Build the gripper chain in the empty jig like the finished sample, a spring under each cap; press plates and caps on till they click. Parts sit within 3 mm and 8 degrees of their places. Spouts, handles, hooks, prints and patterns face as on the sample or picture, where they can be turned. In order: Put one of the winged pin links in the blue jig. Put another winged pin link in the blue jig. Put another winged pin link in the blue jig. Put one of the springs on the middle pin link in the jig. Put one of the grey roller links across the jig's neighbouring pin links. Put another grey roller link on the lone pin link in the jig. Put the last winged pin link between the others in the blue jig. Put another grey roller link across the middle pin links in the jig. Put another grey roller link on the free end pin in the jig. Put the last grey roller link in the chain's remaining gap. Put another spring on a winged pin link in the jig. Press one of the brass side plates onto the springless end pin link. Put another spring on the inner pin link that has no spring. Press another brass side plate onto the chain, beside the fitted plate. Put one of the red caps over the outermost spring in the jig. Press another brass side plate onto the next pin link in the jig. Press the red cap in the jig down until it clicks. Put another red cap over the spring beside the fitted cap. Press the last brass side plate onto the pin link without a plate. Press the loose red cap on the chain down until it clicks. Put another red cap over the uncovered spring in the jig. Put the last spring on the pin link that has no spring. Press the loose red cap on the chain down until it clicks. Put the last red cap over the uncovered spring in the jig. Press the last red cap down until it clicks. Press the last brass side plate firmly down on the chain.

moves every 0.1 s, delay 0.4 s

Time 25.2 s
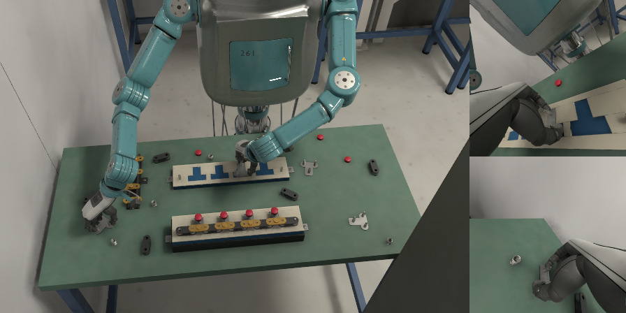C551 R400789419500600500410500457024t515520624i515574625m506543571e417739503 L505784470495600496556500417025t514480624i515426625m506455563e573718489

Rm500500497 L501500501
hold
hold
Rm500501498
R500498500 Lt501495499i501505499
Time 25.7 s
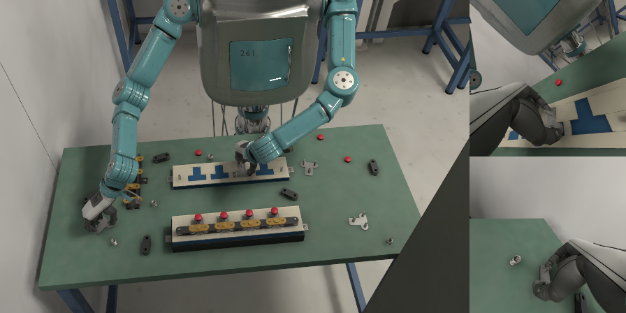C551 R400789419500600500410500457024t515520624i515574625m506544567e417739503 L505784470495600496556500417025t514480624i515426625m506455563e573718489

R500495500 Lt499500500i500501500
R501491501500498501500 Lt500501500i500499500
R503485503500494501500 Lt500502500i500498500
R506481505500489500500 Lt500502500i500498500
R510478506501485500500 Lt500503500i500497500
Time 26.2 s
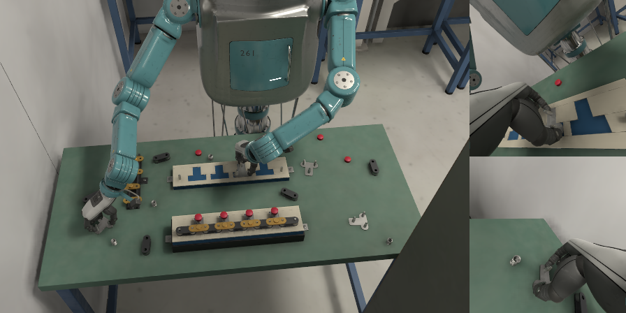C551 R400788419500600500410500457024t515520624i515574625m506544563e417739503 L505784470495600496556500417025t514481624i515425625m506455563e573718489

R511480508501482500500 L500499500t500503500m500500501
R512484508501480500500 L500496500m500501505
R512491508501479500500e481493516 L500491500t501503500i500498500m500501506
R512495508500480500500 L500487500i500498500m500500507
R512498509500480500500 L501487500500498500500m500500506
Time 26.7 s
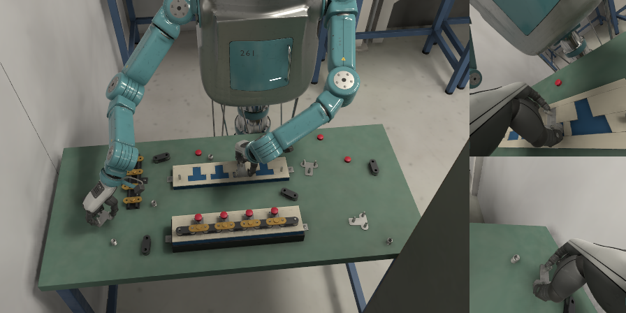C551 R403780421499600500418499442024t515520624i515574625m506545563e412738507 L505784470495600496556500417030t514484624i515422625m506455563e573718489

R512499509501480500500 L503490500500494500500m500500505
R512500508501480500500 L507493500500489500500m500500504
R512500508500480499500 L510496501500485500500m500500502
R511500508500480500500 L511498501501482500500e528497501
R511500508500480500500 L511500501501480500500
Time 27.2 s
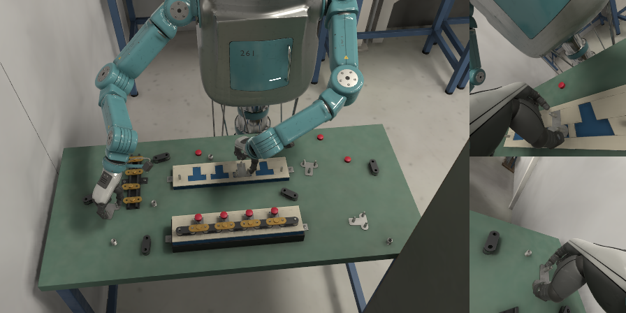C551 R409776425498600500445499417024t515520624i515574625m506545563e403735516 L505779470495600496557500418034t515487624i515420625m506456571e575716488

R512500508501481500500 L512500500501480500500
R512500509501481500500 L512500501500480500500
R512500509500480500500 L512500501500481500500
R512500508500480500500 L511500501500481500500
R511499508500480500500 L512500501501480500500e523493505
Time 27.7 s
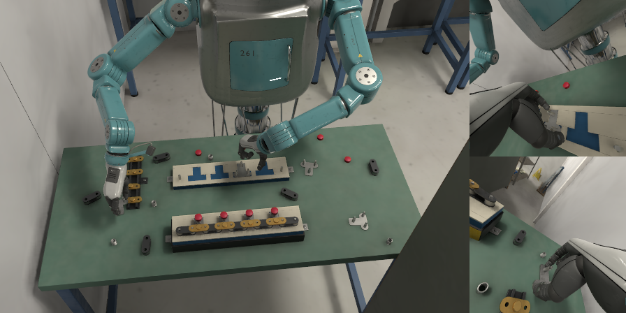C551 R415776430497600500478500402024t515520624i515574625m506545563e397732522 L510778470496600495579500439034t515487624i515420625m506456574e587715489

R511500508500480500500 L512500501501480500500
R512500509500480500500 L512500501501480500500
R512500509500480500500 L512500501501481500500
R512500509500480500500 L512500501501481500500
R511500508500480501500 L511500501500480500500
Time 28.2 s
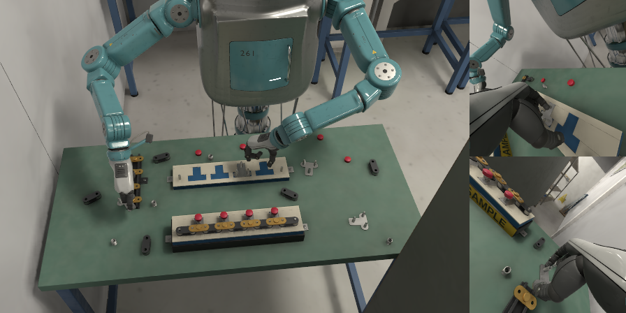C551 R421776434497600499513500401024t515520624i515574625m506545563e393727526 L517778470499600495595500470034t515487624i515419625m506456574e601713492

R511500508500480501500 L511500501500480500500
R511500509501480500500 L512500500501480500500
R512500509501480500500 L512500500501480500500
R512499508500480500500 L512500501501480500500
R512499508499480500500 L512500501501480500500
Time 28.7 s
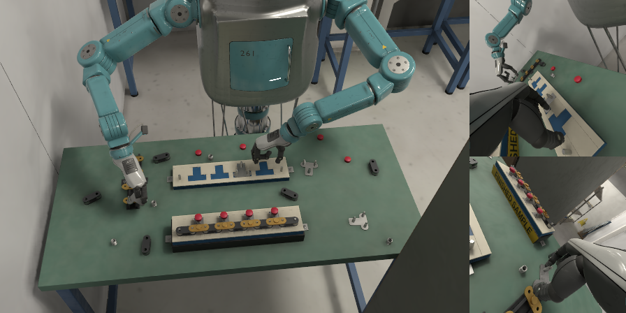C551 R427776439496600498548500412024t515520624i515574625m506545563e390723527 L523778471500600495600500505034t515487624i515419625m506456574e611710495

R511500508500480500500 L512500501500480500500
R512500508500480500500 L511500501500480500500
R512500509500480500500 L511500500500480500500
R512500509500480500500 L512501500501480500500
R511500508500480500500 L512501501501480501500
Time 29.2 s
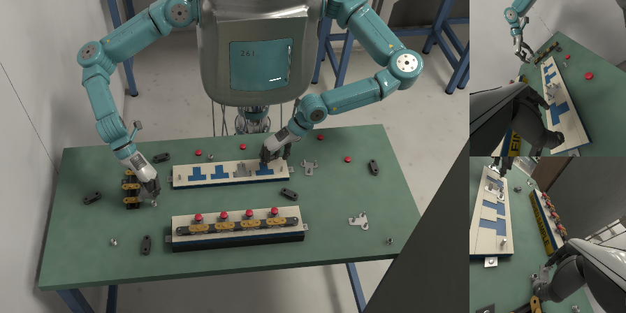C551 R433776443497600496576500435024t515520624i515574625m506545563e391723526 L529778471502600497592500540034t515487624i515419625m506456574e618712500

R511500508500480500500 L512500501500480501500e505508509
R511500509500480500500 L512500501500480500500
R512500509500480500500 L512500501500481500500
R512500508499481500500 L512501501500481500500
R512500508499481500500 L512500500500480500500
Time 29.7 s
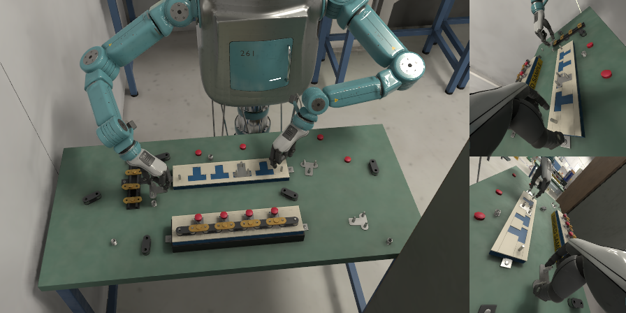C551 R439776447498600495594500466024t515520624i515574625m506545563e393725522 L535778472502600498572500570034t515487624i515419625m506456574e622718506

R511500509500480500500 L511500501500480500500
R511499508500480500500 L511500501500480500500
R511500508500480500500 L511500501500481500500e498506502
R511500508500480500500 L512500501500481500500e497505501
R512500508500480500500 L512500501500481500500e497506501
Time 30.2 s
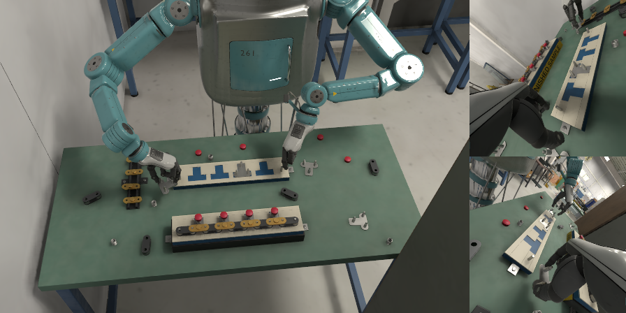C551 R445776452500600494600500500024t515520624i515574625m506545563e397727518 L542778472502600499543500590034t515487624i515419625m506456574e623723510

R512500508500480500500 L512500501501480501500
R512500508500480500500 L512500501500480501500
R511500508500481500500 L512500501500480500500
R511500509500481500500 L511500501500481500500
R511499509499480500500 L511501500500482500500
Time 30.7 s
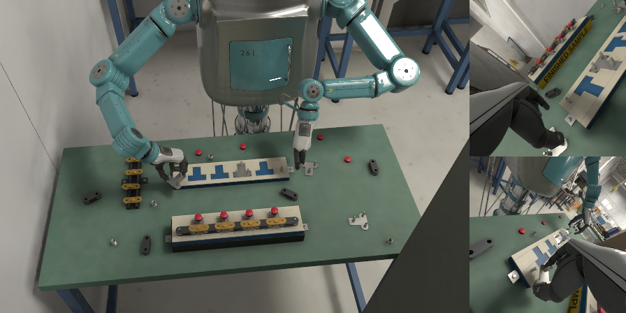C551 R451776456503600494593500536024t515520624i515574625m506545563e401729512 L548778473501600500509500600034t515487624i515419625m506456574e622726511

R512499508499480500500 L511503501500483500500
R512501508500480500500 L508505501500486500500e495505499
R511502508500480499500 L506507501500490500500
R511504508500481499500e508496488 L503507500500494499500
R510507507500483500500e507494489 L502506500500497499500
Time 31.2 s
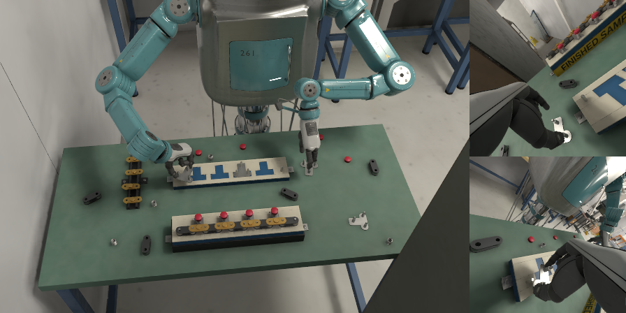C551 R457776461505600494575501567024t515520624i515574625m506545563e406731507 L554778473500600500475500597034t515487624i515419625m506456574e620731513

R508510506500486500500e508499492 L500504500500499500500
R506512504500490500500e508504496 L500502500
R503511502500494500500
R502507501
R500504501
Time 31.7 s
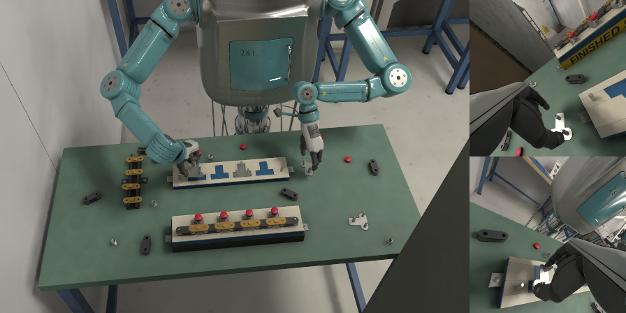C551 R463779465507600496548500588024t515520624i515574625m506545563e411730501 L556781474500600500462500592034t515487624i515419625m506456574e618733513

hold
R500501500
hold
R500500500
Rt502510499i501490499
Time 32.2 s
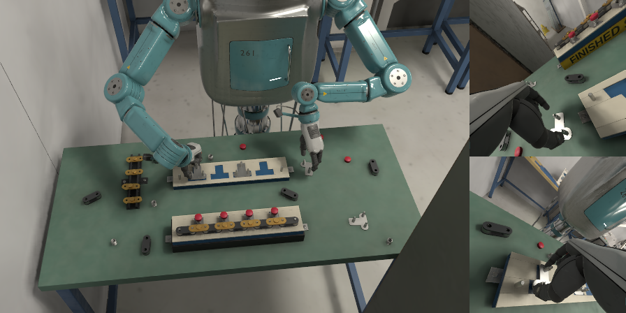C551 R464783466507600496542500591024t515520624i515574625m506545563e414732500 L556781474500600500462500592034t515487624i515419625m506456574e618733513

hold
hold
hold
R499500500500499499500 L499505500
R497500499499499498500 L499511501
R498501499 L499515501
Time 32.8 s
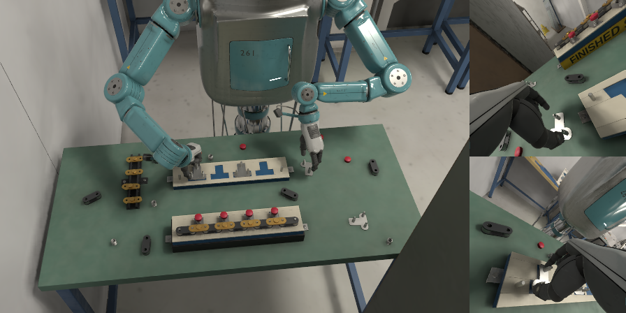C551 R464783466507600496542500591024t516520625i515574625m506545563e414732500 L556781474500600500462500592034t515487624i515419625m506456574e618733513

R499502500 L500515500
R500502500t500510498 L500511500
R500502500 L500507500t500497500i500503500
R500501499 L500504500t500495500i500505500
R499501499
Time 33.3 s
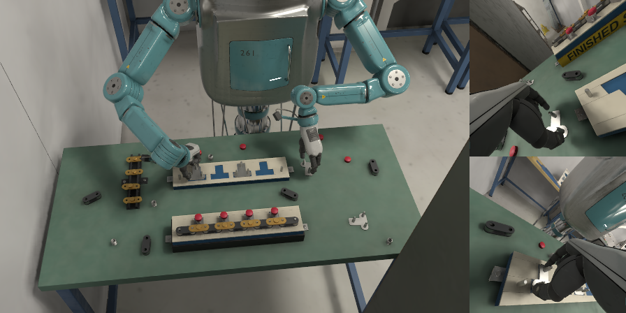C551 R463783465509599496541500591024t516520625i515574625m506545563e413732501 L556786474500600500462500592034t515487624i515419625m506456574e617735514

R500501499 Lt500496500i500505500
R502501500 Lt500496500i500505500
R503501501 Lt500496500i500505500
R501501503 Lt500498500i500503500
R499501502 Lt501494499i501506499m500500498
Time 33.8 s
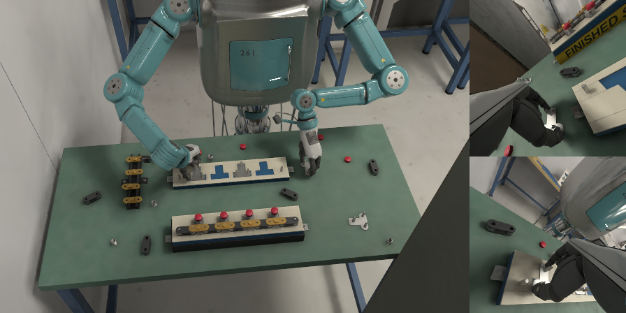C551 R463784465509599496541500591024t516520624i515574625m506545563e414732501 L556789474500600500462500592028t515483624i515424625m506456574e617736515

R497501501 Lt501490498i502510498m500500497
R498500499 Li501510498m500500497
R499500497 Lt501489498i501511498m500500497
R500500498 Lm500500497
R501501500 Lm500500497
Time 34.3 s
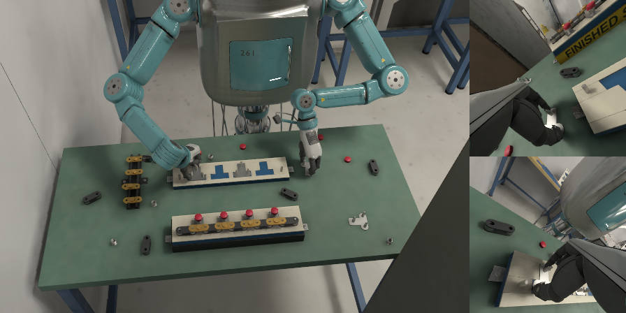C551 R464784466509599496541500591025t516520624i515574625m506545563e413732501 L556789474500600500462500592026t515482624i515426625m506456573e617736515

Lm500500497
hold
Lm500500497
hold
Lm500500497
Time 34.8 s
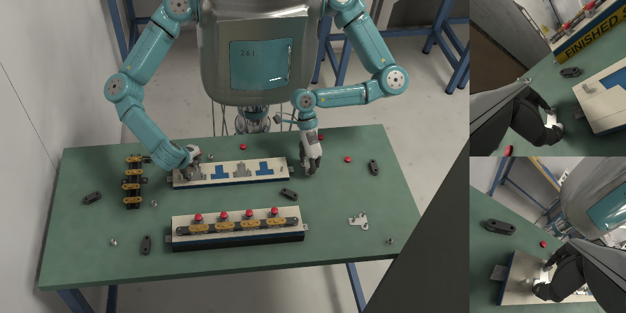C551 R463785465509599496541500591024t515520624i515574625m506545563e414732501 L556789474500600500462500592025t515481624i515427625m506456568e617736515

Rt500505499i501495499 L500498500
Rt499500500i500499500 L500495500
Rt500499500i500501500 L499490500500502500500m500499499
Rt500499500i500502500 L497485500500506500500
Rt500498500i500502500 L496481500500510499500
Rt500497500i500503500 L494479499500515499500
